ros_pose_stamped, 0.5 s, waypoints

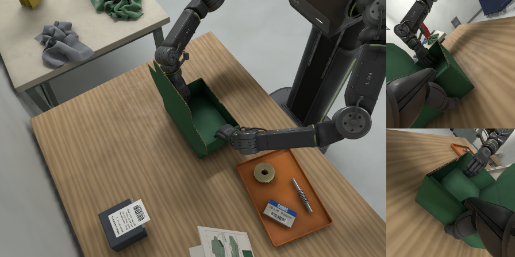R 560 -131 797, 0 -17 -99, 2 99 -17, 10, tips 11 33 104, 17 54 105, 3 56 104, -11 55 102, -23 56 91. L 520 127 801, 3 -7 -100, -4 100 -7, 11, tips 14 -29 105, 18 -52 104, 3 -53 103, -10 -53 102, -23 -55 92. Base. Camera 864 566 1872, -21 -45 -87, -85 52 -6
right_pose: {position: {x: 0.5599, y: -0.1314, z: 0.7972}, orientation: {x: 0.008, y: 0.996, z: -0.084, w: 0.002}}
right_gripper: {position: 0.0097}
right_thumb: {thumb_x: 0.0114, thumb_y: 0.0328, thumb_z: 0.1035}
right_index: {index_x: 0.0171, index_y: 0.0545, index_z: 0.1046}
right_middle: {middle_x: 0.0032, middle_y: 0.0557, middle_z: 0.1037}
right_ring: {ring_x: -0.0105, ring_y: 0.0550, ring_z: 0.1017}
right_little: {little_x: -0.0231, little_y: 0.0562, little_z: 0.0913}
left_pose: {position: {x: 0.5202, y: 0.1272, z: 0.8006}, orientation: {x: -0.020, y: 0.999, z: -0.036, w: 0.014}}
left_gripper: {position: 0.0108}
left_thumb: {thumb_x: 0.0136, thumb_y: -0.0293, thumb_z: 0.1046}
left_index: {index_x: 0.0180, index_y: -0.0519, index_z: 0.1037}
left_middle: {middle_x: 0.0032, middle_y: -0.0534, middle_z: 0.1034}
left_ring: {ring_x: -0.0105, ring_y: -0.0533, ring_z: 0.1019}
left_little: {little_x: -0.0228, little_y: -0.0549, little_z: 0.0920}
base: {forward: 0.0000, left: 0.0000, turn_left: 0.000}

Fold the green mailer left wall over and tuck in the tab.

right_pose: {position: {x: 0.5604, y: -0.1303, z: 0.8132}, orientation: {x: 0.007, y: 0.996, z: -0.087, w: 0.002}}
right_gripper: {position: 0.0539}
right_thumb: {thumb_x: 0.0130, thumb_y: 0.0053, thumb_z: 0.1030}
right_index: {index_x: 0.0171, index_y: 0.0700, index_z: 0.1053}
right_middle: {middle_x: 0.0032, middle_y: 0.0722, middle_z: 0.1048}
right_ring: {ring_x: -0.0105, ring_y: 0.0692, ring_z: 0.1020}
right_little: {little_x: -0.0231, little_y: 0.0698, little_z: 0.0913}
left_pose: {position: {x: 0.5197, y: 0.1276, z: 0.8158}, orientation: {x: -0.020, y: 0.999, z: -0.037, w: 0.013}}
left_gripper: {position: 0.0611}
left_thumb: {thumb_x: 0.0125, thumb_y: -0.0019, thumb_z: 0.1040}
left_index: {index_x: 0.0181, index_y: -0.0786, index_z: 0.1050}
left_middle: {middle_x: 0.0032, middle_y: -0.0792, middle_z: 0.1046}
left_ring: {ring_x: -0.0105, ring_y: -0.0737, ring_z: 0.1029}
left_little: {little_x: -0.0228, little_y: -0.0763, little_z: 0.0917}
base: {forward: 0.0000, left: 0.0001, turn_left: 0.000}
